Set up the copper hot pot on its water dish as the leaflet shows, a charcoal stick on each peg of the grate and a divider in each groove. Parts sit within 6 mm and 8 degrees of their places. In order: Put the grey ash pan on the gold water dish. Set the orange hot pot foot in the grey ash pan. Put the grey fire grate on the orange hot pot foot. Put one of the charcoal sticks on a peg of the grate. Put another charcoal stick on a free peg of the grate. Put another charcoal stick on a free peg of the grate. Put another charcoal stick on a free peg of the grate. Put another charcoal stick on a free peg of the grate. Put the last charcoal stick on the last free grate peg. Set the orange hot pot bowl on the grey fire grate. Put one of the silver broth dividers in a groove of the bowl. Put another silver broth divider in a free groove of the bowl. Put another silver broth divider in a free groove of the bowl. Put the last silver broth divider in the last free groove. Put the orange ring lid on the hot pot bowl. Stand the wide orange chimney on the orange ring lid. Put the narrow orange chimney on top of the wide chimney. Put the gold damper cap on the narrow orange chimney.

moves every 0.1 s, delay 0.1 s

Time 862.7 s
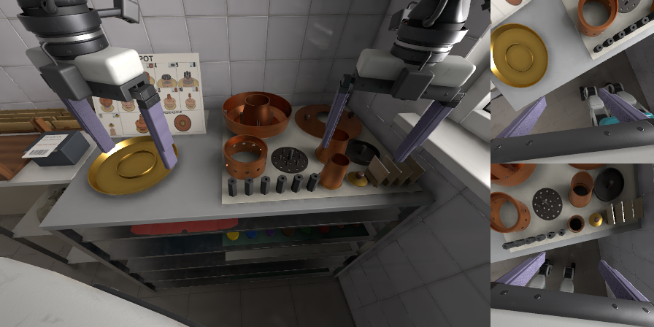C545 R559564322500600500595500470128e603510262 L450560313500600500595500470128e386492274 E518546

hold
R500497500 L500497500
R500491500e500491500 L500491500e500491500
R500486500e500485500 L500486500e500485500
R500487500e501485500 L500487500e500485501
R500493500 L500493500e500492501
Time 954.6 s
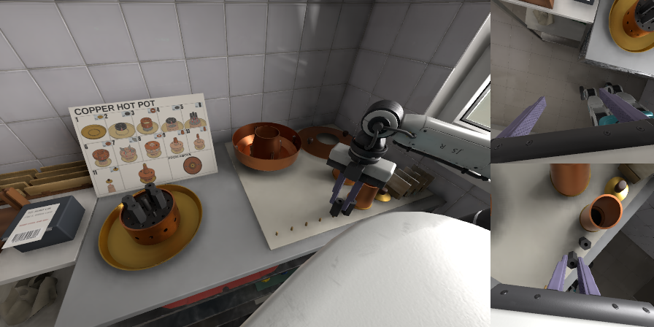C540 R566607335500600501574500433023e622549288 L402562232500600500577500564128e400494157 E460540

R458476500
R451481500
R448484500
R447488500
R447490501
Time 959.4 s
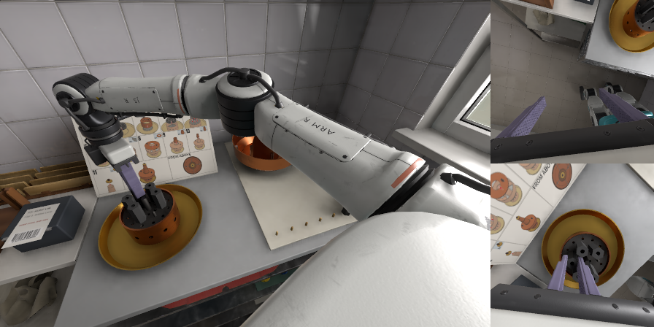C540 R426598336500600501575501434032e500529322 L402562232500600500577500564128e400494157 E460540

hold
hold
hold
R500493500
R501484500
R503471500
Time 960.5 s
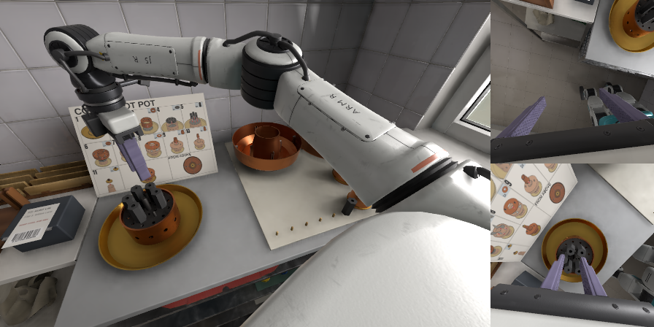C540 R437579336499600502575502434037e509520326 L403562232500600500577500564128e400494157 E460540

R555507501499500499500e554500522
R555510501e553503517
R555511501
R555511500
R555511501
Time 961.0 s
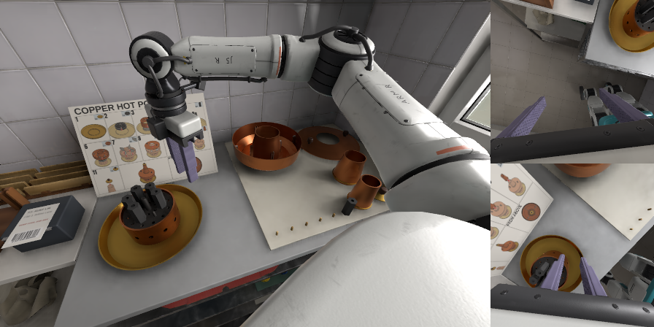C540 R469584336499600502575502434037e544519338 L403562232500600500577500564128e400494157 E460540

R555511501
R555511501
R555511501
R555511501499500499500
R555511500
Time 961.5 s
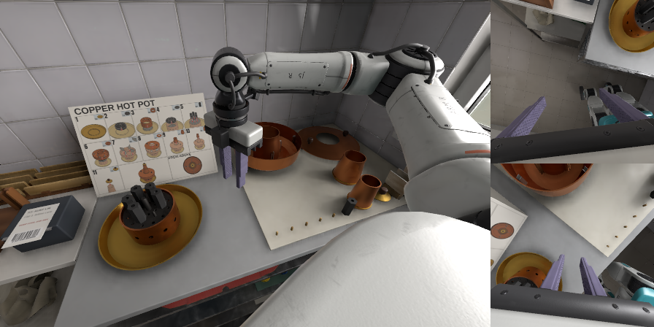C540 R495589337499600502575502434037e568524337 L403562232500600500577500564128e400494157 E460540

R555511501
R555511501
R555510501
R554510501499500499500
R553510501
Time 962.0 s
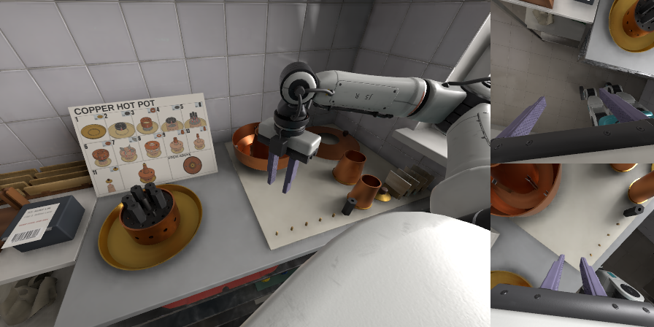C540 R528595338499600501575501434037e602536320 L402562232500600500577500564128e400494157 E460540

R554510501
R554510500e532519457
R554510501e527521457
R553510501
R554510501
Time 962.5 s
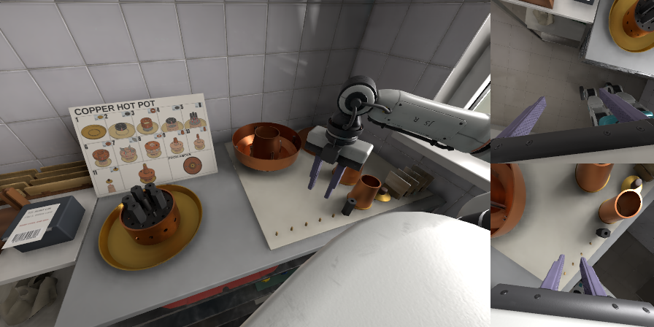C540 R557601338499600500575501434037e619547296 L402562232500600500577500564128e400494157 E460540

R551510501
R546509501e511501466
R534506501e507495477
R522503500e503497487
R510501500500500499500
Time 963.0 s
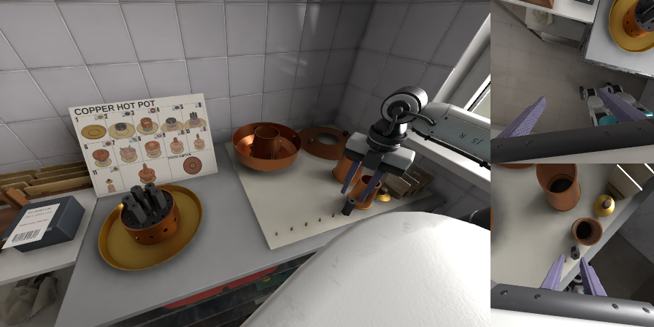C540 R579605339499600500575501434037e625548280 L403562232500600500577500564128e400494157 E460540

hold
hold
hold
R499505500
R499511500500501499500
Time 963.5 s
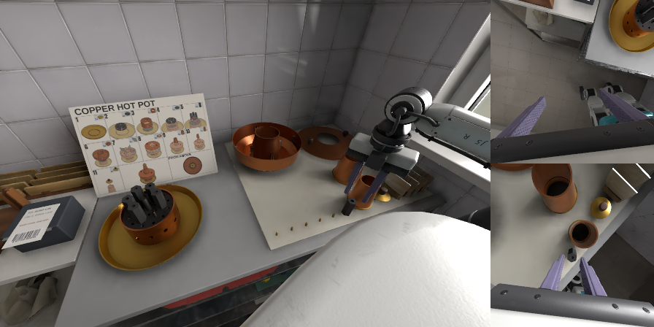C540 R579606339500600500575500434037e625548280 L403562232500600500577500564128e400494157 E460540

R499517500
R500519500
R500516500
R500511500
R500506500
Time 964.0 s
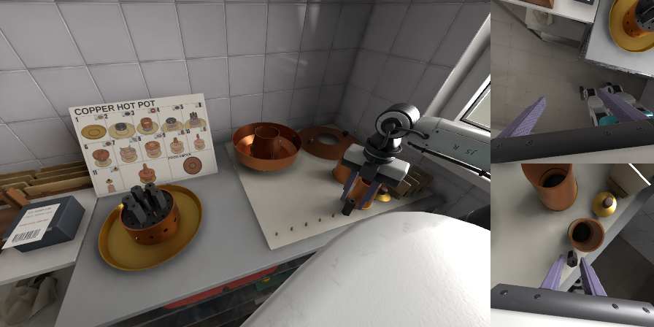C540 R579614339501600500574499433037e625547279 L402562232500600500577500564128e400494157 E460540

hold
hold
R499499500500500500463
hold
hold
Re500505499
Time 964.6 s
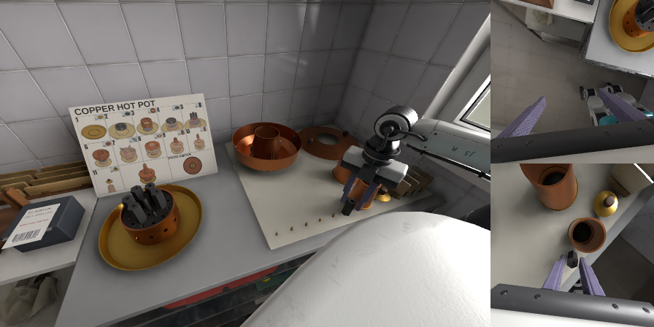C540 R579614338501600500574499433023e625547280 L403562232500600500577500564128e400494157 E460540

hold
hold
hold
hold
R500494501
R500487500
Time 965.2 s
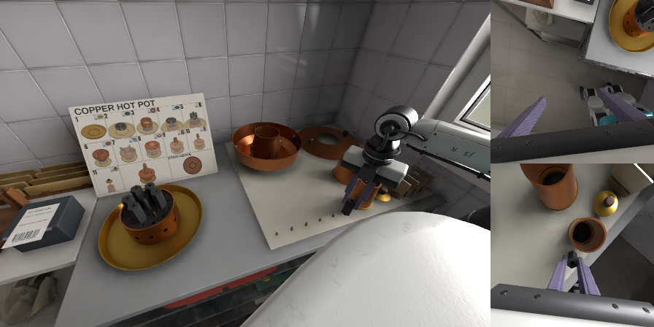C540 R579614338501600500574499433023e625548280 L402562232500600500577500564128e400494157 E460540

R495484499
R488484499
R474484498
R461485496
R453486495e488496536
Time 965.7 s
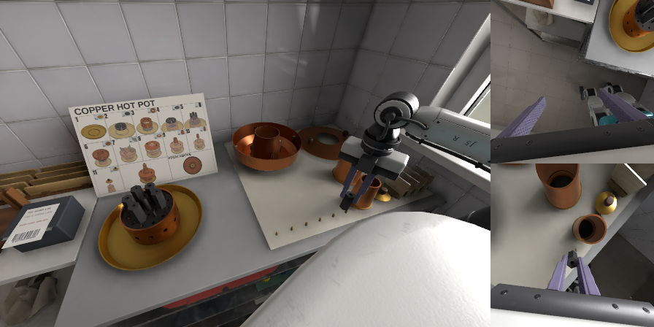C540 R573606338501600500574500433023e624547284 L402562232500600500577500564128e400494157 E460540

R449486495
R447487495
R447488494
R447488494
R447488495
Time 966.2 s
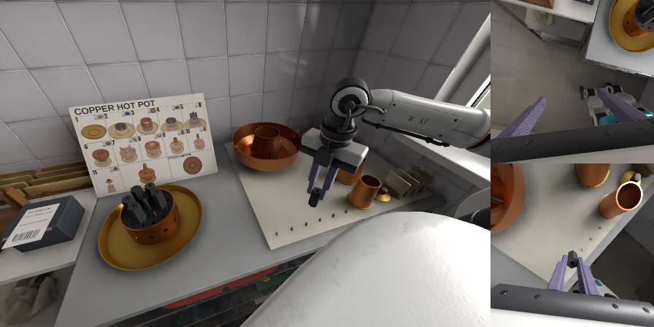C540 R546599335502600500574499433023e614541307 L402562232500600500577500564128e400494157 E460540

R446489495499499501500
R446489495
R447488495e455482532
R448488494e453481527
R447488495
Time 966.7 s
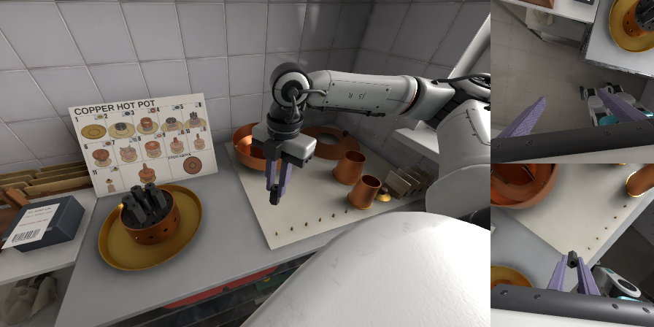C540 R514592332502600499575498434023e585529331 L403562232500600500577500564128e400494157 E460540

R447489495
R447489495
R447488495
R447488494e449486505
R447488494
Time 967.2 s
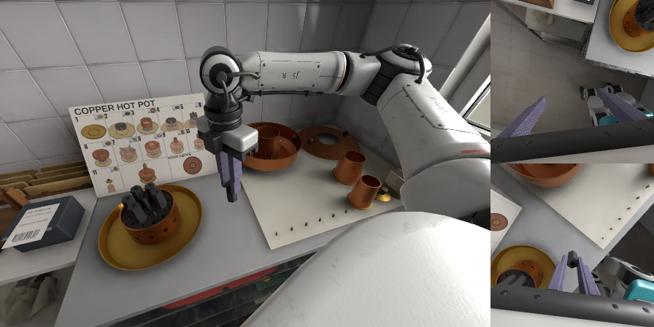C540 R485586329502600499575498434023e555522338 L403562232500600500577500564128e400494157 E460540

R447488495
R447489495
R447491495
R447492495
R450496496501499501500
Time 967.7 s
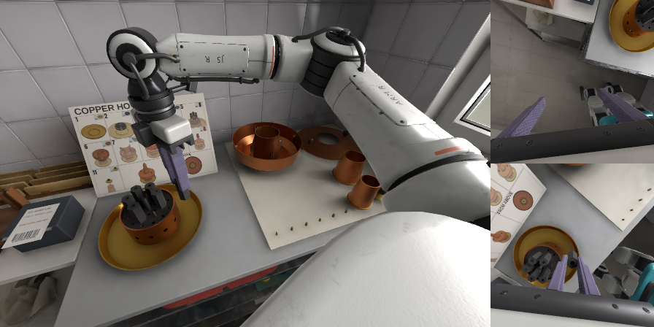C540 R456580325502600499575498434023e526518334 L403562232500600500577500564128e400494157 E460540

R455500497
R469505498
R483508500
R494506501
hold
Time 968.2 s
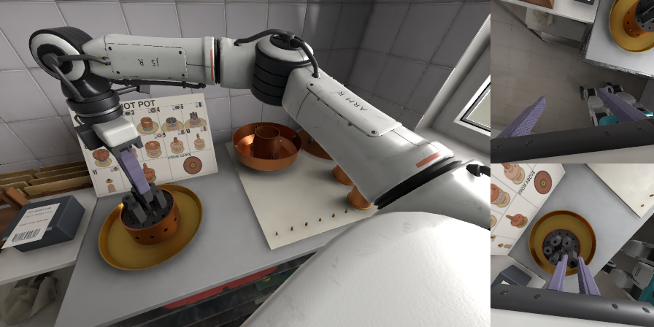C540 R439581324501600499575499434023e512520328 L403562232500600500577500564128e400494157 E460540

hold
hold
hold
R501506500500501501500
R501513500
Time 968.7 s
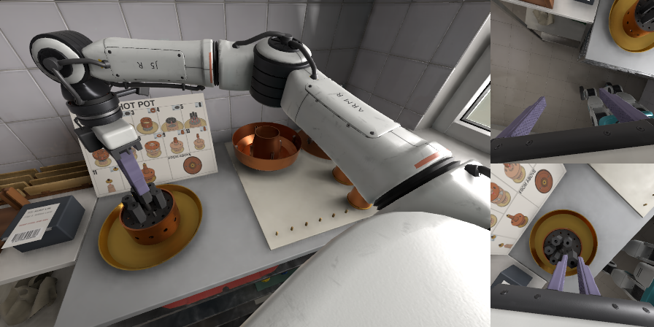C540 R439582324500600500575499434023e513520329 L403562232500600500577500564128e400494157 E460540

R501521500
R500525500501500500500
R500523500
R500516500
R500513500e501503501
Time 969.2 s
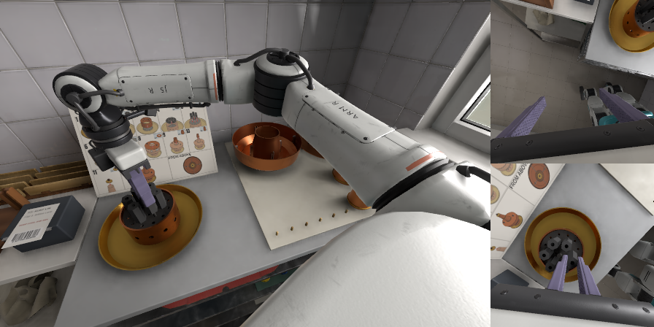C540 R439593324500600501575500434023e514525330 L403562232500600500577500564128e400494157 E460540

R500512500
R500510500
R500508500
R500504500
hold
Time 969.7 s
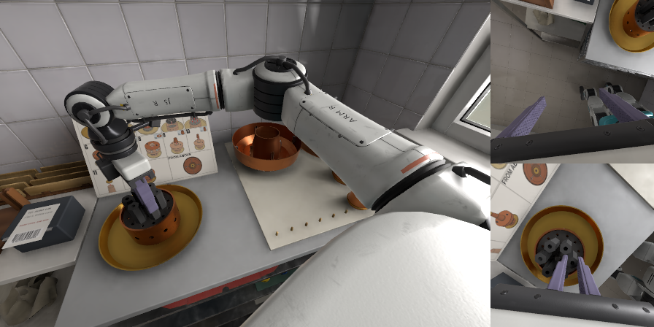C540 R439598324500600501575500434023e513527330 L402562232500600500577500564128e400494157 E460540

R500501500
hold
R500501500500500500510
R500501500500500500508
hold
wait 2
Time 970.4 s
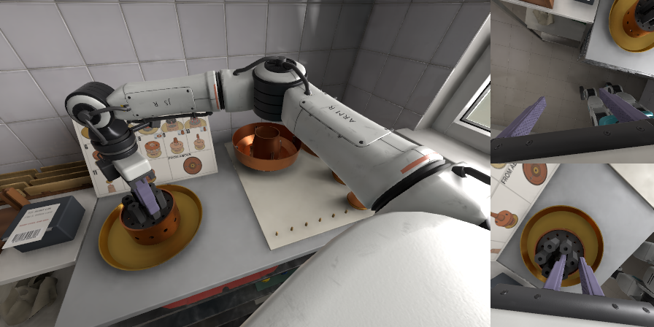C540 R439598324500600501575500434031e513527330 L403562232500600500577500564128e400494157 E460540

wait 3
R500493500
R500484501
R502472502
R505462505500500500540
R513459514500500500540
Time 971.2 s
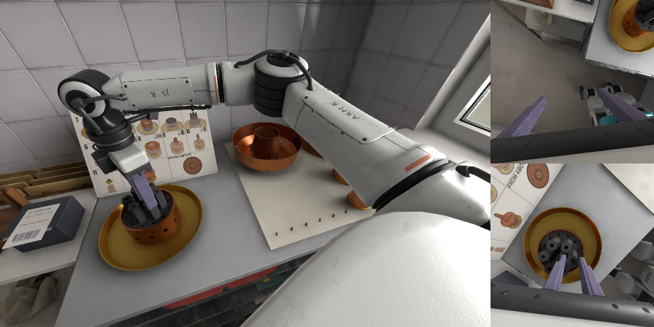C540 R439592324500600501575500434031e514524330 L403562232500600500577500564128e400494157 E460540

R522462523501499499540
R531474532502498497540
R536486537504497496540
R538497540505497496540
R538503541504498496540
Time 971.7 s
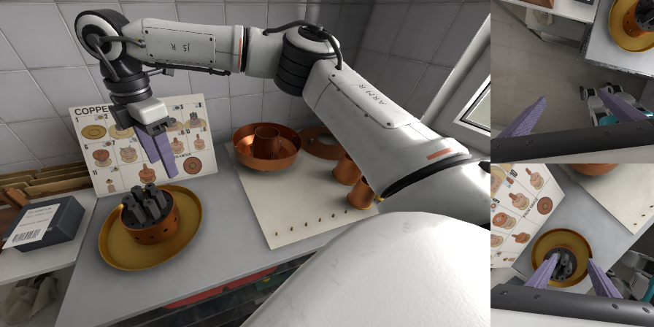C540 R454575340503600505577501436072e528517334 L403562232500600500577500564128e400494157 E460540

R538507541504498496539e528501507
R539508540503498497500
R538508539503498497500
R538509539503498497500
R538508540504498497500
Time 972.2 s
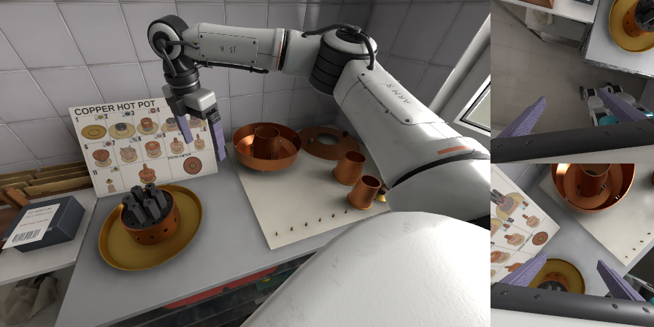C540 R475579362508599511580500439121e543520338 L402562232500600500577500564128e400494157 E460540

R538508541504498497500
R538508540504498497500
R538507540505498497500
R538507541505498497500
R538508541504497497500
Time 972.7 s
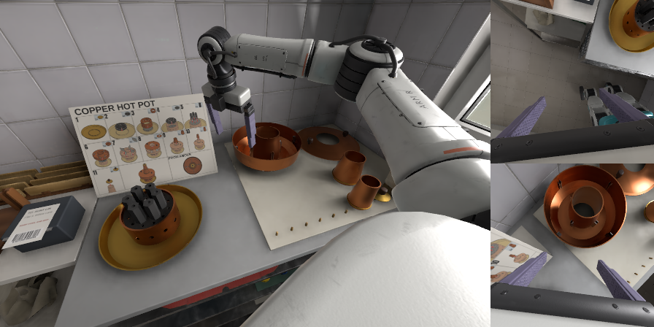C540 R496583384513597519582500443121e555523339 L403562232500600500577500564128e400494157 E460540

R538508540504497497500e514502499
R537508539505498497500
R535506538505498497500
R532506534504498497500
R524505525
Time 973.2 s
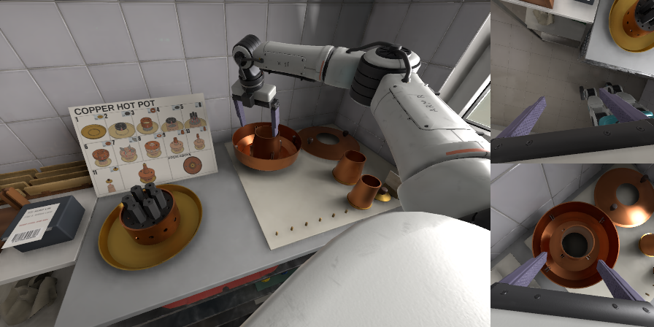C540 R514587403516595526584500446121e561525338 L403562232500600500577500564128e400494157 E460540

R515503516502499499500
R507500508
hold
R499500500
hold
hold
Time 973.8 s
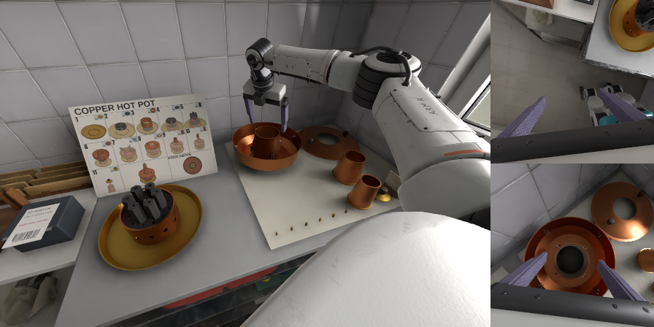C540 R521588411518594529585500448121e562526338 L403562232500600500577500564128e400494157 E460540

hold
R499506499
R499512499
R500520500
R501524500
R500520500
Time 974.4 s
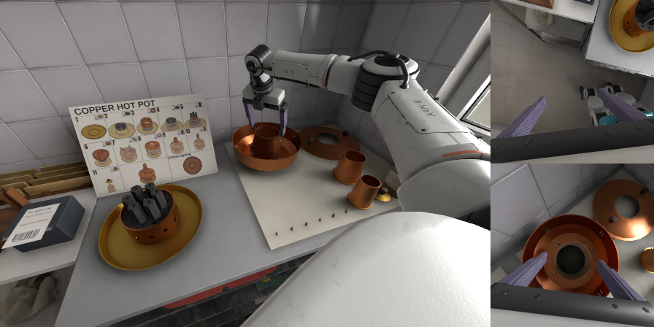C540 R521595411518594529585500448121e562529339 L403562232500600500577500564128e400494157 E460540

R500513500
R499506500501500500500
hold
hold
R501500500500500500460
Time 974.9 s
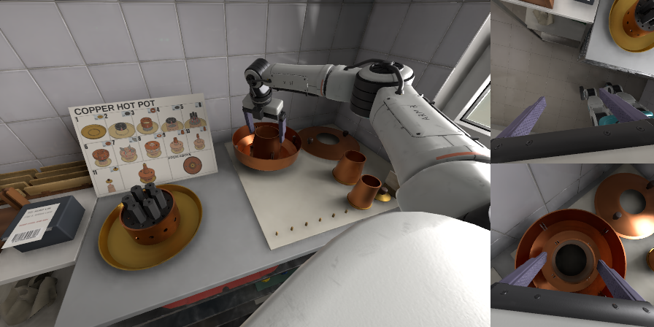C540 R521599411518594530585500448121e562530339 L403562232500600500577500564128e400494157 E460540

R500500500500500500460
R500500500500500500460
R500500500500500500460
R500500500500500500490
R500500500500500500490
R500500500500500500490
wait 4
R500494500
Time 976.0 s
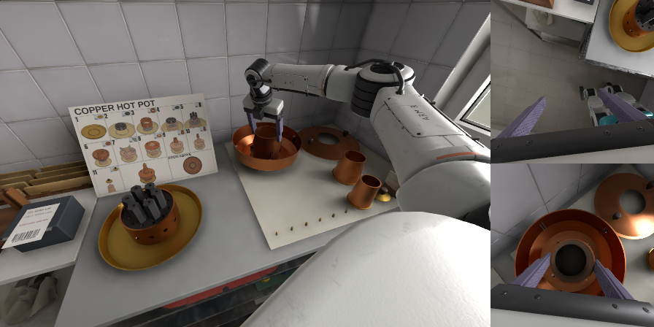C540 R521599411518594530585500448098e563530339 L403562232500600500577500564128e400494157 E460540

R500485500
R499468499
R497450498
R493442494
R492438489
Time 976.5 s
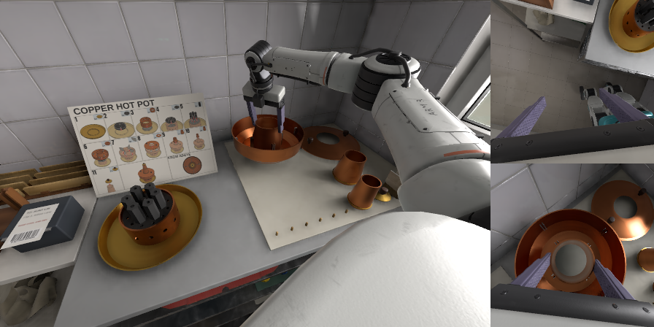C540 R521584410518594529585499448098e562525338 L402562232500600500577500564128e400494156 E460540

R489441484
R486447478e498477494
R481457469e498480495
R477465463e498484495
R474476458e497488496
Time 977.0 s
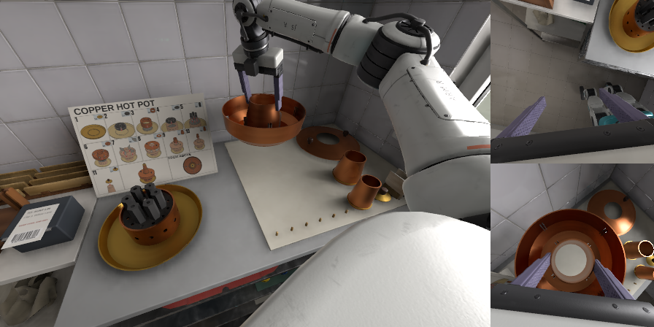C540 R512560396518594529585500447098e560514335 L402562232500600500577500564128e400494156 E460540

R472485455e496491497
R470492454500499500500e493492498
R469496455e490486496
R468498456e485484495
R466498457e480481493
